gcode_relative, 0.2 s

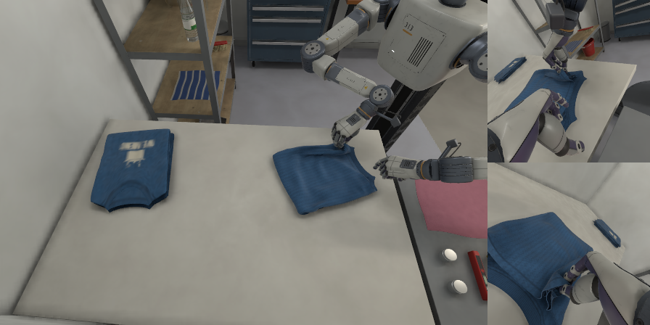R 461 109 857, 8 1 -100, 100 -4 8, 1, tips 17 36 125, 22 52 126, 8 51 126, -13 47 122, -28 49 109. L 400 296 861, -13 -9 -99, -46 89 -2, 50, tips 16 -3 124, 15 -93 126, 6 -43 74, -10 -40 66, -22 -39 59. Base. Camera 1064 439 1641, -24 -48 -84, -88 48 -2

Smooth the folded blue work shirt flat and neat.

T1 G91 G1 X0.1 Y-3.7 Z0.2 A1.2 B0.1 C0.9 S0.0
T2 G91 G1 X-1.3 Y-10.3 Z-0.3 A0.1 B-3.5 C-1.8 S34.8
T2 M100 (thumb) 0.1 -8.8 0.1
T2 M100 (index) 0.0 7.9 -0.2
